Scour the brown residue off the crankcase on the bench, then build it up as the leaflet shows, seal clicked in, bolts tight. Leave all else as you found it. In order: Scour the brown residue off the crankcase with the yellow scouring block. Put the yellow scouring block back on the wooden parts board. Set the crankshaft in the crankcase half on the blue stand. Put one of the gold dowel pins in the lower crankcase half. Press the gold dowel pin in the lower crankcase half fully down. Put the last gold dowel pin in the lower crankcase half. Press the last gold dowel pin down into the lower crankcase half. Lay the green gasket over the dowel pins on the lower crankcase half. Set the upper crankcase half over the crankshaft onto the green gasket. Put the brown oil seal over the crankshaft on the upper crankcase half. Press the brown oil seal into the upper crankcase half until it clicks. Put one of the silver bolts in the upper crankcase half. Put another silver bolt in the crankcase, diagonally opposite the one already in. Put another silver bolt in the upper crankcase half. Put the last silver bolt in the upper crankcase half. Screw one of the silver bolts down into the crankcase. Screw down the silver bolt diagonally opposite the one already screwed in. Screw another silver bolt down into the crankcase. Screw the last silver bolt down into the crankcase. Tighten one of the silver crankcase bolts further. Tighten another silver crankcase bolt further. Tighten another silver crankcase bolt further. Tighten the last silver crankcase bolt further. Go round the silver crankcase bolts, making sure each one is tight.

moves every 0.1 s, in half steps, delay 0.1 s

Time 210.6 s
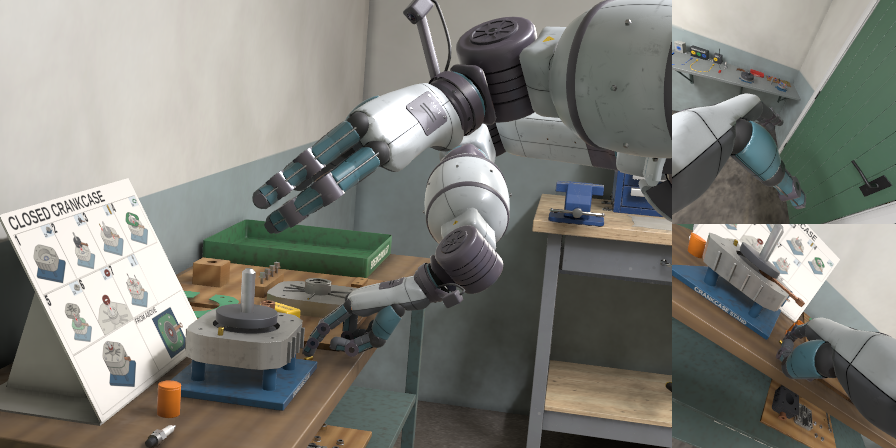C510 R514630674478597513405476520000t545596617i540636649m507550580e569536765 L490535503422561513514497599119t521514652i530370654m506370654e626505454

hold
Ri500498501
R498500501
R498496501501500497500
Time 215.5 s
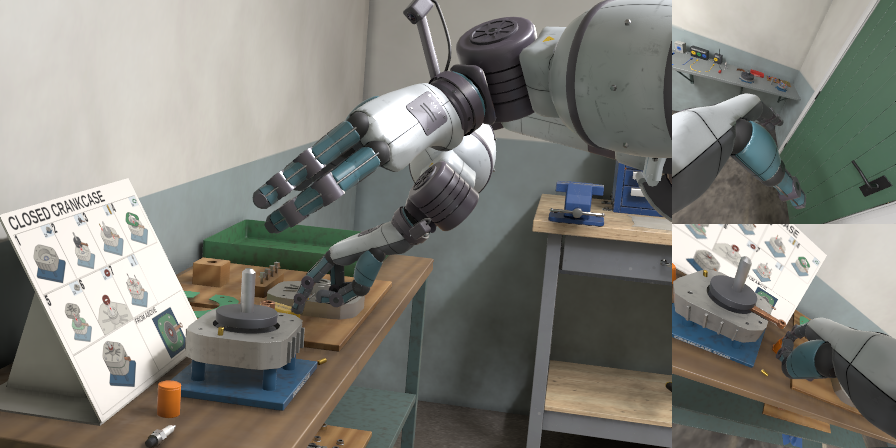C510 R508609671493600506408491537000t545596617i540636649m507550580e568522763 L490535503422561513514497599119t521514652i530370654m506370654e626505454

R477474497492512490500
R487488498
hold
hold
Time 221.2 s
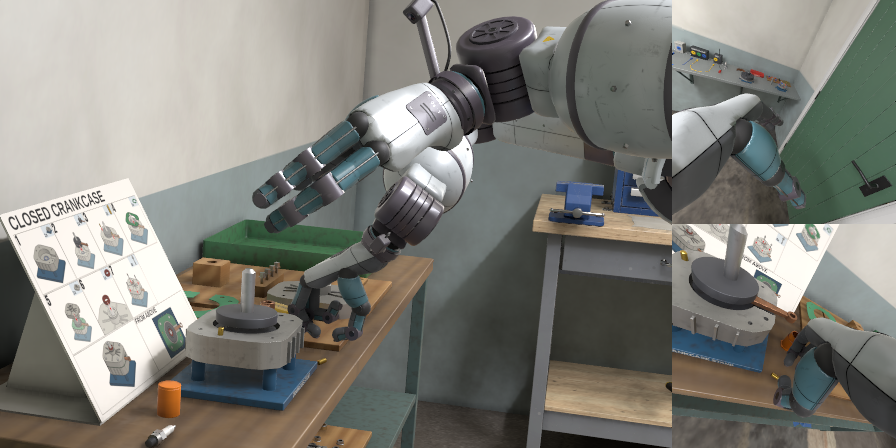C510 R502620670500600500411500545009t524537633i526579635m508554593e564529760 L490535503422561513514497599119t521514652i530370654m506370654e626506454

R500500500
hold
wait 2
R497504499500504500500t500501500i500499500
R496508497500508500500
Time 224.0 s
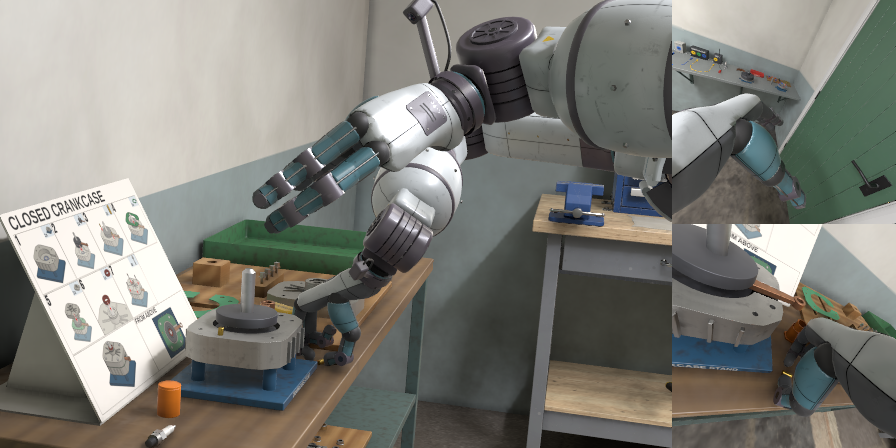C510 R500630670500600500420500560008t524538633i526578635m508554593e559536755 L490535503422561513514497599119t521514652i530370654m506370654e626505454

R502506499
R502506499
R500500500
hold
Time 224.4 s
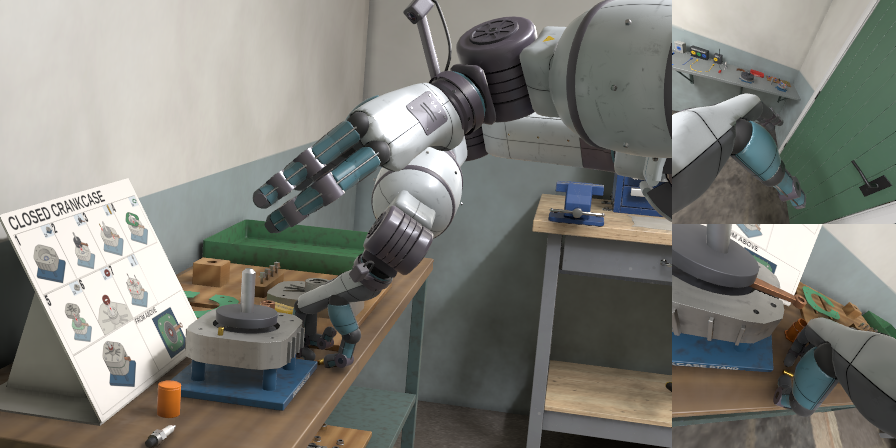C510 R500631670500600500420500560008t524538633i526578634m508554593e559537755 L490535503422561513514497599119t521514652i530370654m506370654e626505454

Ri500501501
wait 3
Rt500501500i500499500
Rt500504500i500496500
Ri500495500
Rt500504500
Rt500503500i501495500
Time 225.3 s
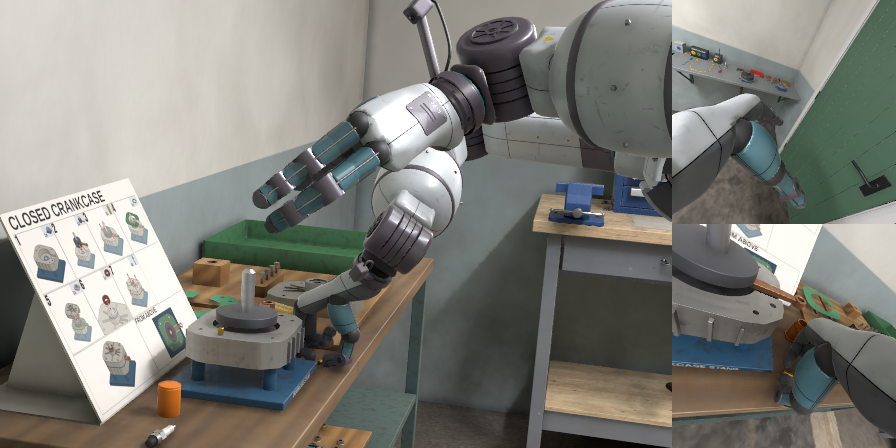C510 R500630670500600500420500560003t524541633i527575635m508554593e559537755 L490535503422561513514497599119t521514652i530370654m506370654e626505454

Rt500503500i501496500
Rt500503500i501496500
Rt500503500i500496500
Rt500504500i500496500
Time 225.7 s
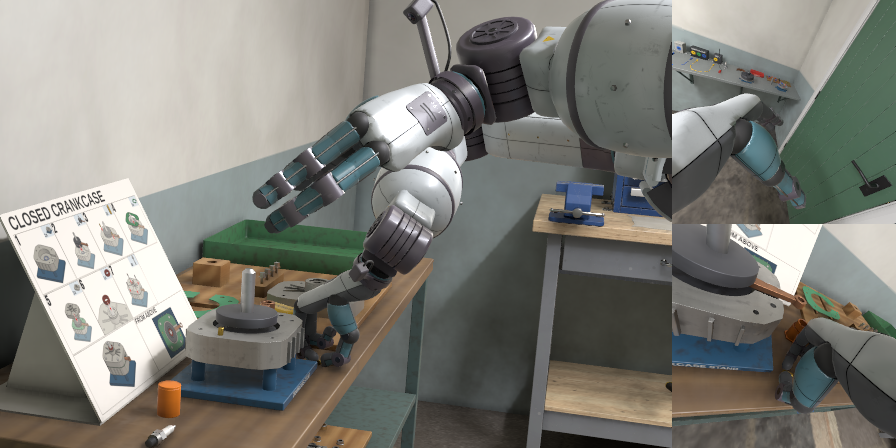C510 R500630670500600500420500560000t524545633i528570635m508554593e559537755 L490535503422561513514497599119t521514652i530370654m506370654e626505454

Rt500499500i499500500
R500502500t500501499i500499499m500500499
Rt501503498i501497498m500499496
Rt500503498
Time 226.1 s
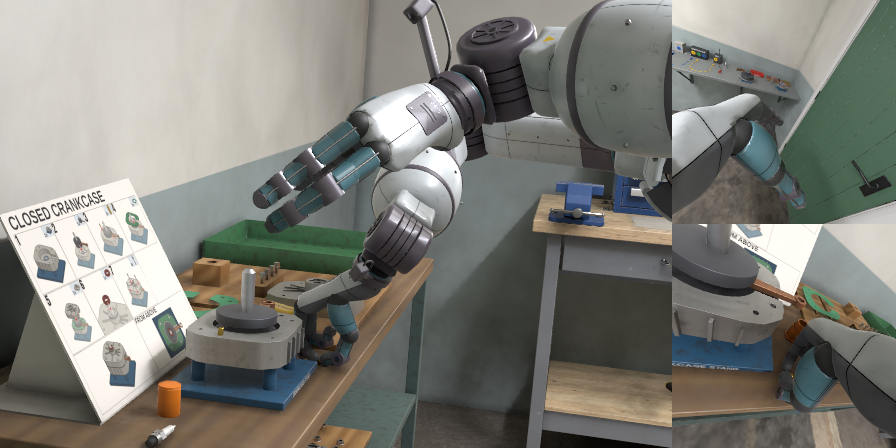C510 R500630670500600500420500560000t524545633i527569635m509554593e559537755 L490535503422561513514497599119t521514652i530370654m506370654e626505454

Rt500504499m500500496
R502502499t500504499i500496499m500500496
Rt500503499m500500496
Rm500500496
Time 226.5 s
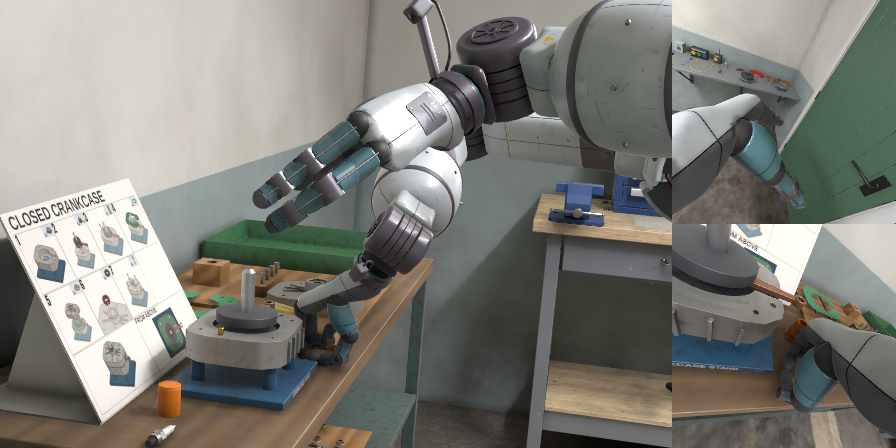C510 R500630670500600500420500560000t524547633i528568635m509554587e559537755 L490535503422561513514497599119t521514652i530370654m506370654e626505454

R500504500i501496498m500500496
hold
R500502500m500500496
hold
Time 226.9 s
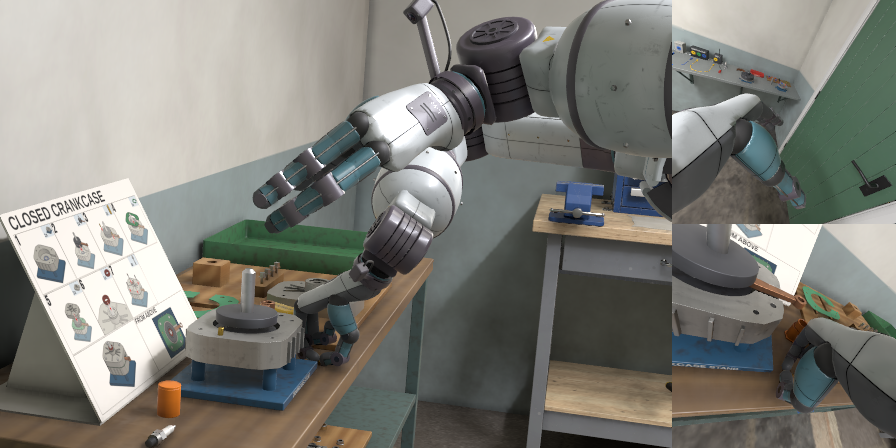C510 R500630670500600500420500560000t524547633i528568635m509554583e559537755 L490535503422561513514497599119t521514652i530370654m506370654e626505454

hold
R500500500m500502498
R500496500
R500492500
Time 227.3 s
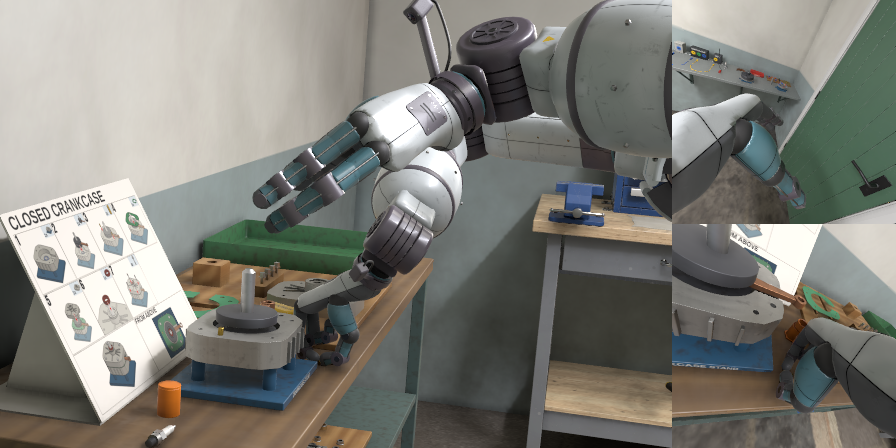C510 R500630670500600500420500560000t524547633i528568635m509554579e559537755 L490535503422561513514497599119t521514652i530370654m506370654e626505454

R500490500
R500492500
R500492500
hold
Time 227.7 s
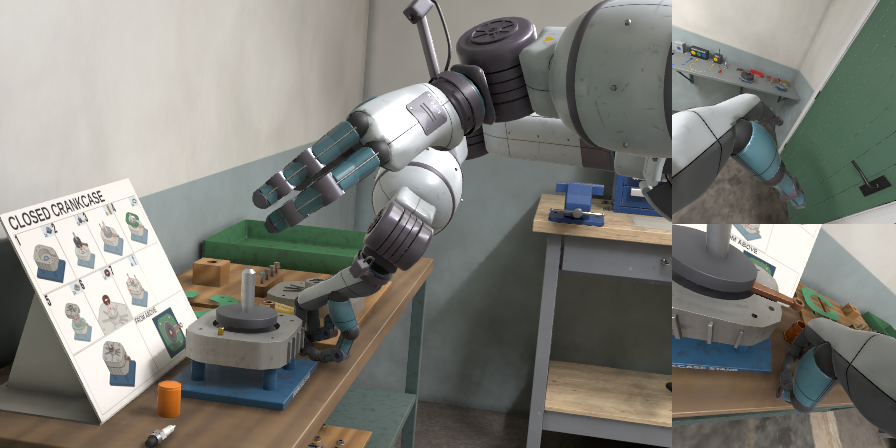C510 R500629670500600500420500560000t524547633i528568635m509556578e559536755 L490535503422561513514497599119t521514652i530370654m506370654e626505454

hold
hold
R500488500498500501500
R500476500497500504500
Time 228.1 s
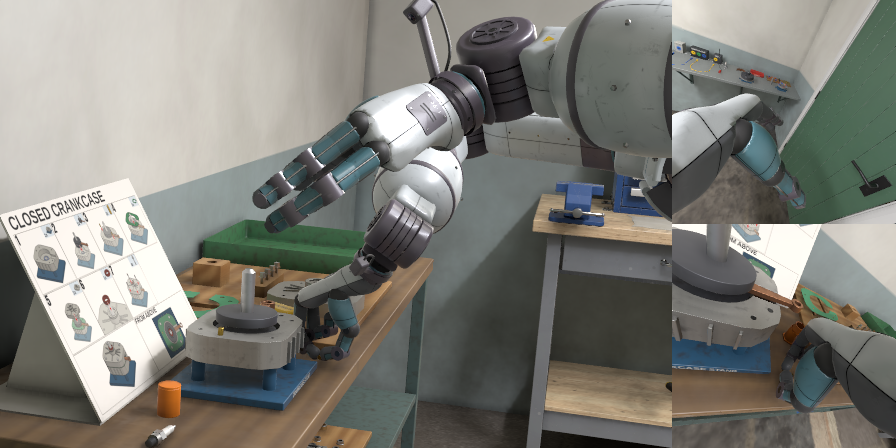C510 R500628670500600500420500560000t524547633i528568635m509556578e559536755 L490535503422561513514497599119t521514652i530370654m506370654e626505454

R500466500496500505500e510482510
R503464501496500505500e512478514
R500462500496502505500
R500462500495502503500
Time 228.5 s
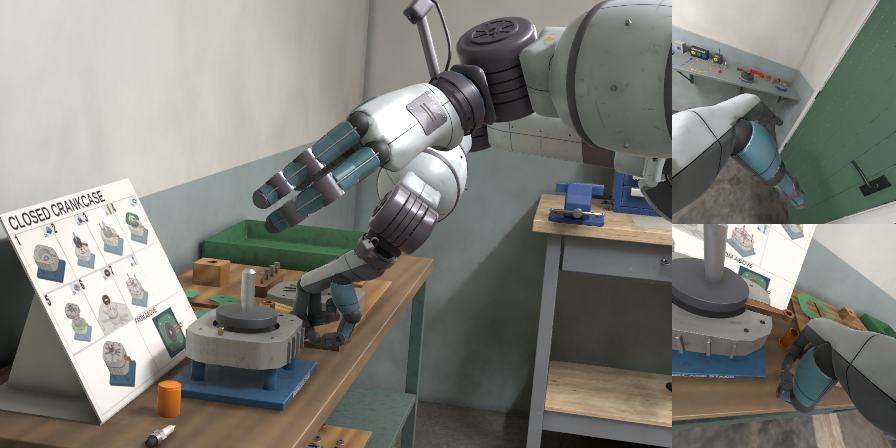C510 R500621670497600497420499560000t524547633i528568635m509556578e561533758 L490535503422561513514497599119t521514652i530370654m506370654e626506454

R500462500495502503500
R501462502496500505500
R500462500496500505500e513482511
R500464500494500506500e513480507
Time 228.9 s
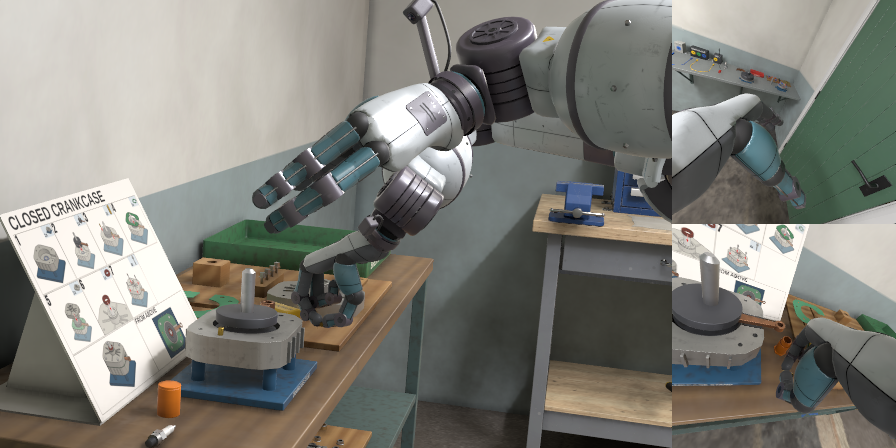C510 R500613670494600494420499560000t524547633i528568635m509556578e564530760 L490535503422561513514497599119t521514652i530370654m506370654e626506454

R500470500494502506500
R500478500492502507500
R500486500490502510500
R501486502485504515500
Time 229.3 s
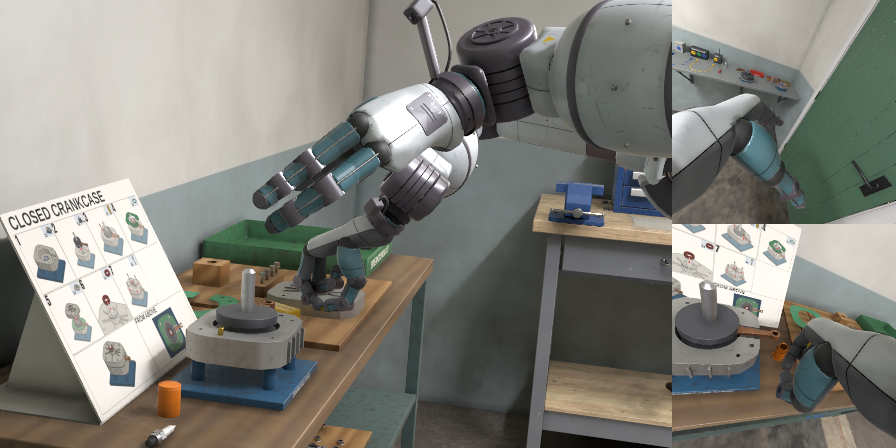C510 R499608669489599489421498561000t524547633i528568635m509556578e566527762 L490535503422561513514497599119t521514652i530370654m506370654e626505454

R503488501482504517500
R504486503480504518500
R503488501479504521500
R501490502479504521500e537522530
